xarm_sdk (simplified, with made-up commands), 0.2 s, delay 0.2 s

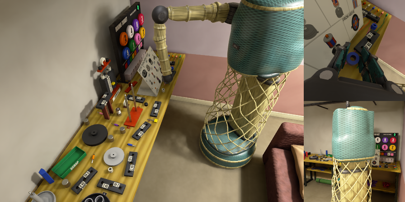R 501 -444 74, -26 -73 -63, -94 34 0, 34. Base. Camera 1127 886 1194, -24 -68 -69, -92 39 -7
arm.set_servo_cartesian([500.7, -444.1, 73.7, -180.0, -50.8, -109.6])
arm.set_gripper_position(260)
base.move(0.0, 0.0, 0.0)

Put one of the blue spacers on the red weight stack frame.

arm.set_servo_cartesian([574.7, -389.3, 153.0, -179.9, -51.2, -106.2])
arm.set_gripper_position(0)
